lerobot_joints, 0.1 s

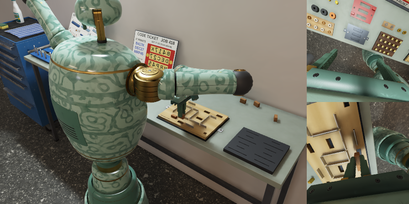R joints 95 49 -108 134 103 -92 24, 325 -180 947, 0 0 -100, -100 -2 0, 13. L joints 16 134 -9 106 164 -100 45, 336 461 1234, 0 0 -100, 15 -99 0, 110. Torso joints 362. Base. Camera -529 -812 1692, 61 58 -54, 67 -74 -3
{"right_j1.pos": 94.6, "right_j2.pos": 48.5, "right_j3.pos": -108.2, "right_j4.pos": 134.1, "right_j5.pos": 103.1, "right_j6.pos": -91.9, "right_j7.pos": 23.6, "right_grip.pos": 12, "left_j1.pos": 16.0, "left_j2.pos": 134.2, "left_j3.pos": -8.5, "left_j4.pos": 106.1, "left_j5.pos": 164.0, "left_j6.pos": -99.8, "left_j7.pos": 44.8, "left_grip.pos": 100, "t1.pos": 361.7, "forward.pos": 0.0, "left.pos": 0.0, "turn_left.pos": 0.0}

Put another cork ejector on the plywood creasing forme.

{"right_j1.pos": 92.8, "right_j2.pos": 48.2, "right_j3.pos": -108.9, "right_j4.pos": 134.2, "right_j5.pos": 100.5, "right_j6.pos": -91.2, "right_j7.pos": 24.2, "right_grip.pos": 0, "left_j1.pos": 16.1, "left_j2.pos": 134.2, "left_j3.pos": -8.5, "left_j4.pos": 106.1, "left_j5.pos": 163.9, "left_j6.pos": -99.8, "left_j7.pos": 44.8, "left_grip.pos": 100, "t1.pos": 361.7, "forward.pos": 0.1, "left.pos": 0.1, "turn_left.pos": 0.0}
